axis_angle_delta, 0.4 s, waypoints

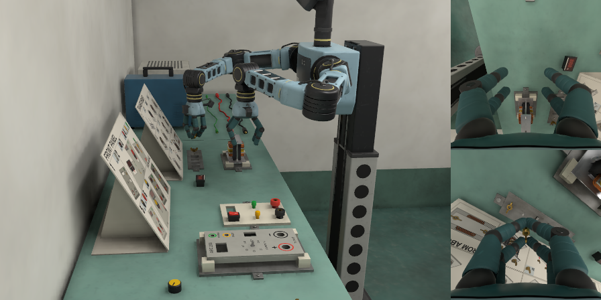R 518 -83 90, 0 0 -100, -54 84 0, 0, tips 19 -4 130, 19 5 130, -19 7 131, -19 -7 131. L 363 236 161, 0 0 -100, 100 -1 0, 55, tips 19 36 131, 19 -35 131, -19 -35 131, -19 36 131. Base. Camera 581 1778 635, -9 -95 -31, -100 10 1

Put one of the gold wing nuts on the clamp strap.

right position: -2.0 1.8 4.3; rotation: 0.00 0.00 1.00 28.0; thumb: 0.0 0.7 -0.4; index: 0.0 -1.0 -0.5; middle: 0.0 -1.1 -0.6; ring: 0.0 1.1 -0.6
left position: 0.0 0.0 0.0; gripper: 5.6; thumb: 0.0 0.0 0.0; index: 0.0 0.0 0.0; middle: 0.0 0.0 0.0; ring: 0.0 0.1 0.0
base: 0.0 0.0 0.0
